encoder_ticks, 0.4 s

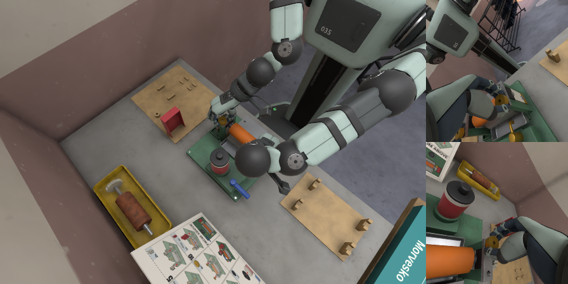R joints 135 -10 37 97 54 -11 40, 542 -80 147, 1 -1 -100, 82 -57 1, 20, tips 12 22 104, 20 54 105, 5 56 105, -8 36 46. L joints 103 -1 27 33 -31 -108 -121, 540 92 147, 0 -1 -100, 98 21 0, 19, tips 14 -23 104, 20 -53 106, 6 -56 106, -8 -36 47. Torso joints 697. Base. Camera 779 166 715, -26 -34 -90, -72 69 -5
3582,1938,2469,3153,2664,1926,2498,20,12,22,104,20,54,105,5,56,105,-8,36,46,3216,2037,2350,2421,1698,814,675,19,14,-23,104,20,-53,106,6,-56,106,-8,-36,47,697,0,0,2048

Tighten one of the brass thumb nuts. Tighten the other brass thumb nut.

3585,1939,2470,3155,2664,1926,2497,5,14,34,101,19,46,103,5,50,103,-8,36,46,3216,2038,2351,2422,1698,814,675,4,10,-40,99,19,-45,103,6,-47,102,-8,-35,48,697,0,0,2048
